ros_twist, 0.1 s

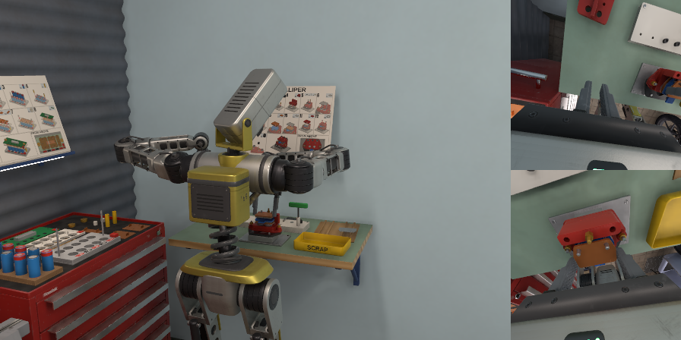R 323 15 108, -28 -1 -96, 3 -100 0, 71. L 300 263 182, 14 1 -99, 4 -100 0, 17. Base. Camera -1371 -723 651, 89 41 -20, 41 -91 -1

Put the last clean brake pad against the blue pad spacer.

right_twist: {linear: {x: -0.002, y: -0.003, z: -0.023}, angular: {x: 0.00, y: 0.00, z: 0.00}}
right_gripper: {position: 0.061}
left_twist: {linear: {x: 0.000, y: 0.000, z: 0.000}, angular: {x: 0.00, y: 0.00, z: 0.00}}
left_gripper: {position: 0.017}
cmd_vel: {linear: {x: 0.000, y: 0.000}, angular: {z: 0.00}}
